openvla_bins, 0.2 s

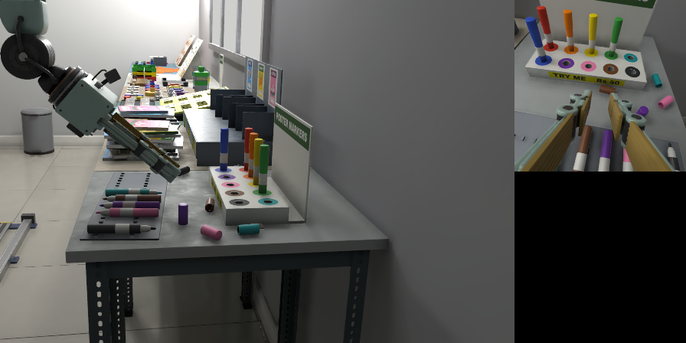R -190 -9 1101, 72 62 32, 18 28 -94, 32. Base. Camera 388, 4 -96 -27

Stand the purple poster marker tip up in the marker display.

98 138 117 127 133 134 47 128 128 128
